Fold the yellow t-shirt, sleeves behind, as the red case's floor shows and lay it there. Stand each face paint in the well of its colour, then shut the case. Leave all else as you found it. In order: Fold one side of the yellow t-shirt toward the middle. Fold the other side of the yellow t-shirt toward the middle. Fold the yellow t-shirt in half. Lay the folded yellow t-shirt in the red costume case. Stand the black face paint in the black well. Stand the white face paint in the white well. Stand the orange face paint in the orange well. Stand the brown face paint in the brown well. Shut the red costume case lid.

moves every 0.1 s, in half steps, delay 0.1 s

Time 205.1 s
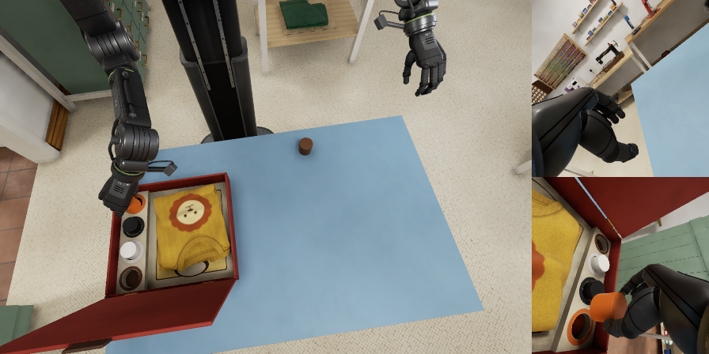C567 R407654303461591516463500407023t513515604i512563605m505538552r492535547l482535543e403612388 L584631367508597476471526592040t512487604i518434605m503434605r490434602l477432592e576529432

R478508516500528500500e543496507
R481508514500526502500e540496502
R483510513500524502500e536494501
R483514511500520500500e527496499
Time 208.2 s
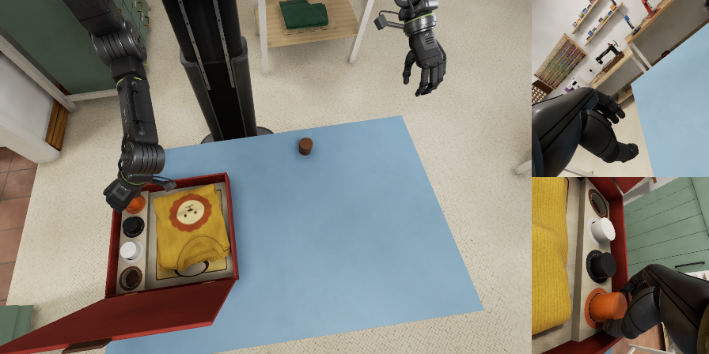C567 R401668309467591526439500421023t513515604i512563605m505538552r492535547l482535543e407612388 L584632367508597476471526592040t512487604i518434605m503434605r490434602l477432592e576529432

R500510500e491500496
R498510502t500514497i502485497r499501500e491500496
R498510502e493500496
R498510500e493500496
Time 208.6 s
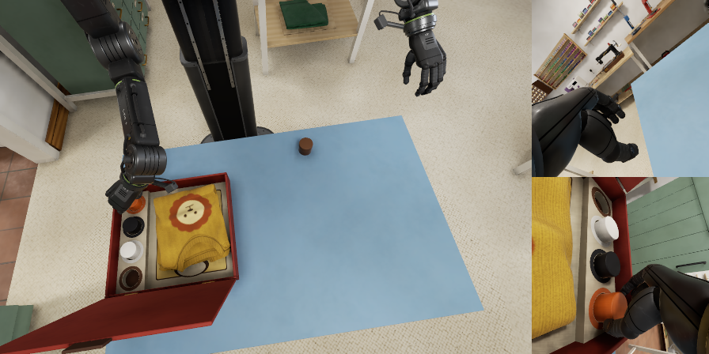C567 R401670309466591526439500421022t513515604i513563605m505538552r492535547l482535543e406612387 L584632367508597476471526592040t512487604i518434605m503434605r490434602l477432592e576529432

R498510500
R498510500
R498508502
R498508502
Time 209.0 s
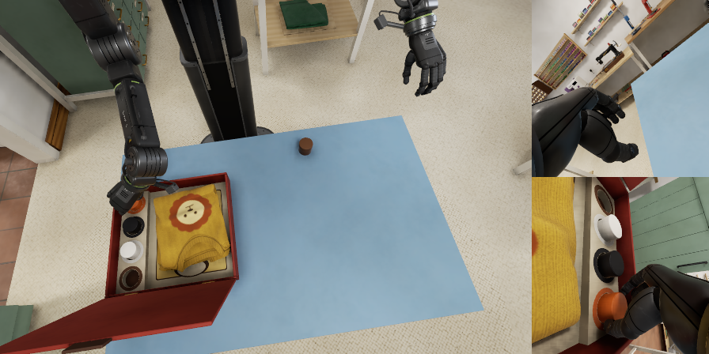C567 R401671309467591526439500421023t512515604i513563605m505538552r491536547l482535543e405612386 L584632367508597476471526592040t512487604i518434605m503434605r490434602l477432592e576529433

hold
R498500500
R498498502
hold
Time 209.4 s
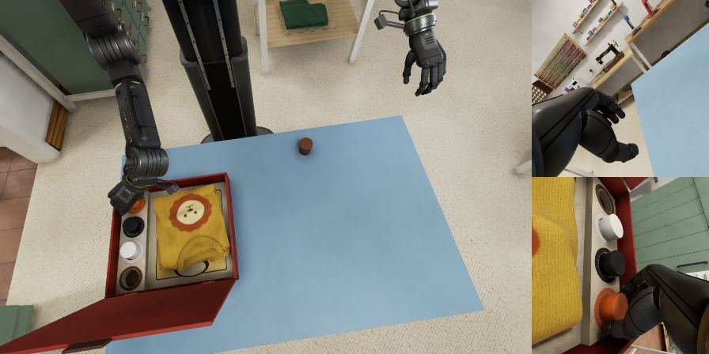C567 R401672309466591526439500421023t511515604i513563605m505538552r491536547l482535543e405612385 L584632367508597476471526592040t512487604i518434605m503434605r490434602l477432592e576529432

Rt503515497l500500499
hold
hold
Rt502512498i501488498
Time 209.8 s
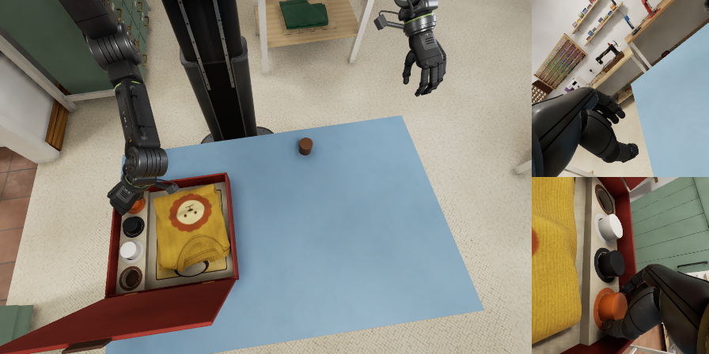C567 R401672309467591526439500421023t512515604i513563605m505538552r491536547l481535543e405612386 L584632367508597476471526592040t512487604i518434605m503434605r490434602l477432592e576529433

Rt500504500i500495500
Rt500499500i500501500
hold
Rt500498500i501502500
Rt500498500i500502500
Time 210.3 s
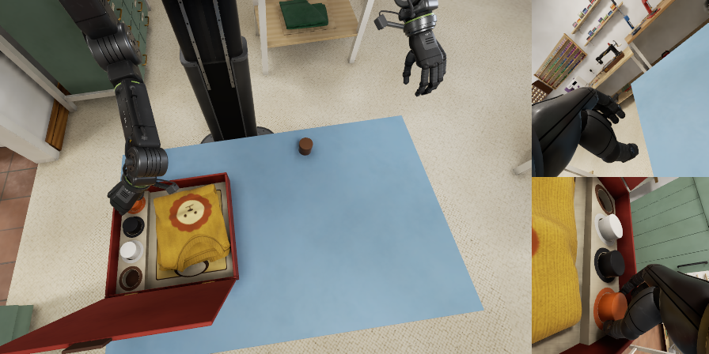C567 R401672309467591526439500421026t512513604i513565606m505538552r491536547l481535542e405612386 L584632367508597476471526592040t512487604i518434605m503434605r490434602l477432592e576529433

Rt500496500i500503500
Rt500498500i500503500m500500501r500500501l500500501
Rm500499505r500498503l500499503
Ri500501500m500498506l501499505
Rt501500500m500499506r500499504l501499503
Rm500500505
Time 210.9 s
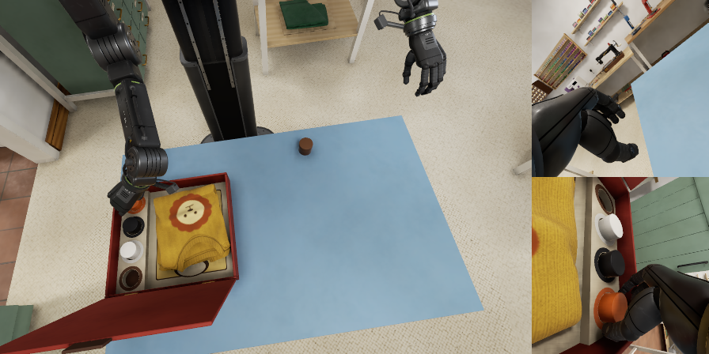C567 R401672309467591526439500421029t512510604i513568606m505536557r491534550l482534546e405612386 L584632367508597476471526592040t512487604i518434605m503434605r490434602l477432592e576529433

Rr500500502l500500501
Rm500500503r500500502
Rl500500501
Rr500500502l500500501
Rl500500501
Rr500500502l500500501
Rl501500501
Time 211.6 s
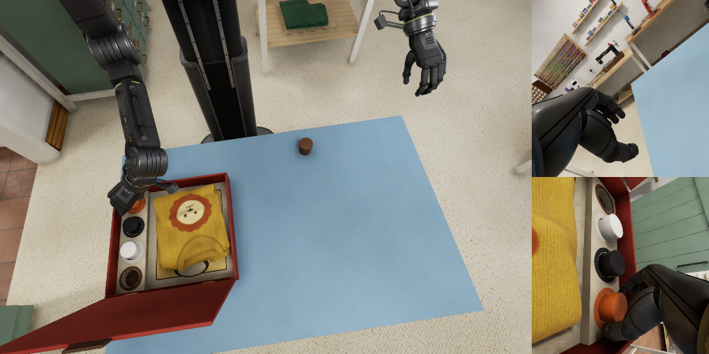C567 R401672309467591526439500421029t513510604i513568606m505536562r491534555l481533549e405612386 L584632367508597476471526592040t512487604i518434605m503434605r490434602l477432592e576529433

hold
R500498502l501500501
R498482502e509500508
R498464502e521500517
R498450502l500499501e532498521
R498448502500498500500e536496522
